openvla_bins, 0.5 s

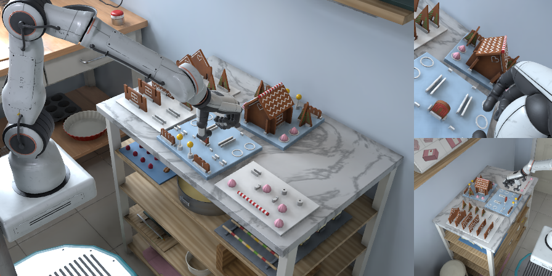R 29 -17 1544, 2 77 64, 74 -44 51, 21, tips 23 36 155, 24 95 157, 8 61 105, -14 57 94, -30 55 84. Base. Camera 1031, 1 -79 -61

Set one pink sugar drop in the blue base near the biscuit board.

149 167 91 127 131 129 35 129 130 126 128 128 128 128 128 128 128 128 128 128 128 128 128 128 128
